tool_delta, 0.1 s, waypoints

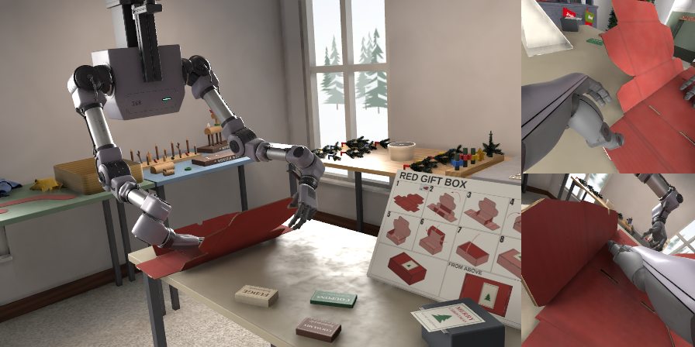R -274 640 1514, 18 97 15, 72 -23 65, 31, tips 56 104 74, 30 144 96, 5 155 100, -20 145 97, -44 123 85. L 50 562 1632, -61 78 -11, -29 -9 95, 63, tips 15 -5 124, 24 -81 125, 5 -84 125, -11 -40 66, -27 -37 60. Base. Camera 1366, -2 23 97, 100 9 0

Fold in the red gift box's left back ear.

R502499504503501501497t500500500i500499499m500492508r500500501l500500500 L497480519498501499485t500491500i500504500m500506500r500500501l500500500 B500500500
